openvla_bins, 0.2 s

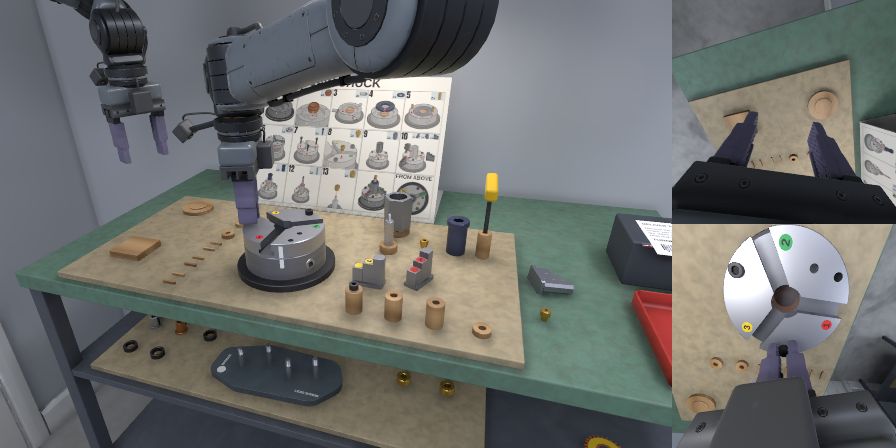R -139 -17 694, 2 90 43, 1 43 -90, 12. L -364 -137 823, 2 90 43, 69 -33 65, 62. Base. Camera 382, -2 -90 -43

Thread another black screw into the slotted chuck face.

128 128 129 130 208 166 0 128 128 128 128 128 128 168 128 128 128
